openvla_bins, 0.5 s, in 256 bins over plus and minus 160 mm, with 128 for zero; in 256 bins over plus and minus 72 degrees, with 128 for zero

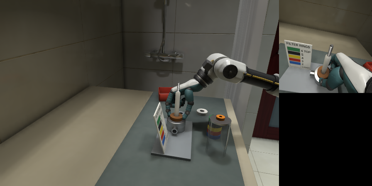R 133 77 724, -19 98 -3, -89 -16 43, 23, tips 15 20 124, 15 73 125, 6 44 72, -10 40 63, -22 39 58. Base. Camera 410, -1 -93 -37

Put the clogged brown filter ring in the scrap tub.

128 112 122 128 128 128 21 128 129 128 128 127 128 128 128 124 128 128 125 128 128 125 128 128 128
